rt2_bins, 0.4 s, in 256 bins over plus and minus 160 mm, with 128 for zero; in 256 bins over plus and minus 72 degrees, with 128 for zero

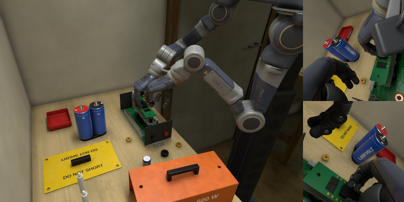R 460 -61 118, 0 0 -100, 95 31 0, 17, tips 15 32 124, 23 64 125, 6 64 125, -10 40 61, -21 40 54. L 420 66 188, 0 0 -100, -89 45 0, 32, tips 15 -24 124, 24 -70 125, 6 -70 125, -10 -40 66, -22 -39 59. Base. Camera 563 734 611, -15 -85 -51, -99 16 3

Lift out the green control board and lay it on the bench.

0 154 106 162 128 128 128 251 128 128 128 128 128 128 128 128 128 128 129 126 128 128 127 128 128 128 128 128 128 169 128 128 128 128 128 128 128 128 128 128 128 128 128 128 128 128 128 128
